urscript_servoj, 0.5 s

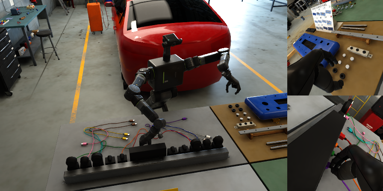R joints 100 42 -122 68 -107 87 -44, 556 -457 43, 12 -4 -99, -26 -97 1, 0, tips 12 40 124, 23 51 125, 6 50 125, -10 42 56, -22 42 51. L joints 135 73 -121 123 -112 85 -87, 435 367 216, 9 -10 -99, -73 -68 0, 48, tips 15 -15 124, 23 -78 125, 6 -79 125, -10 -40 66, -22 -39 60. Torso joints 302. Base. Camera 1535 -867 1191, -77 32 -55, 41 91 -3
servoj([1.7378, 0.7292, -2.1333, 1.1863, -1.8682, 1.5240, -0.7658]) # right
rq_move(255) # right
set_thumb([0.012, 0.040, 0.124]) # right
set_index([0.023, 0.051, 0.125]) # right
set_middle([0.006, 0.050, 0.125]) # right
set_ring([-0.010, 0.042, 0.056]) # right
set_little([-0.022, 0.042, 0.051]) # right
servoj([2.3516, 1.2803, -2.1146, 2.1417, -1.9527, 1.4913, -1.5207]) # left
rq_move(127) # left
set_thumb([0.015, -0.015, 0.124]) # left
set_index([0.023, -0.078, 0.125]) # left
set_middle([0.006, -0.079, 0.125]) # left
set_ring([-0.010, -0.040, 0.066]) # left
set_little([-0.022, -0.039, 0.060]) # left
set_torso([0.302])
set_base([0.000, 0.000, 0.0000])

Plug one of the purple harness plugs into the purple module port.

servoj([1.7721, 0.7459, -2.1302, 1.2267, -1.8683, 1.5475, -0.7634]) # right
rq_move(126) # right
set_thumb([0.015, 0.017, 0.124]) # right
set_index([0.024, 0.078, 0.125]) # right
set_middle([0.006, 0.077, 0.125]) # right
set_ring([-0.010, 0.041, 0.064]) # right
set_little([-0.021, 0.039, 0.059]) # right
servoj([2.2820, 1.0448, -2.1109, 2.1897, -1.8406, 1.7811, -0.8379]) # left
rq_move(121) # left
set_thumb([0.015, -0.014, 0.124]) # left
set_index([0.023, -0.079, 0.125]) # left
set_middle([0.006, -0.080, 0.125]) # left
set_little([-0.021, -0.039, 0.060]) # left
set_torso([0.301])
set_base([0.000, 0.000, 0.0004])
